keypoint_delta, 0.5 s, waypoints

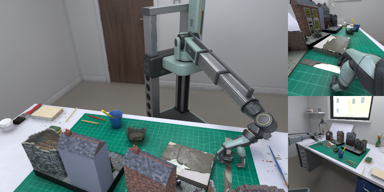R 322 674 557, -19 85 -50, -93 0 36, 22, tips 17 21 106, 17 72 107, 6 43 74, -10 40 66. Camera 1413, -3 50 87, 100 5 0

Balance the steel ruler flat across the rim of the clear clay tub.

R497503493494500502504500498t500505500i500494501m500500500r500500500
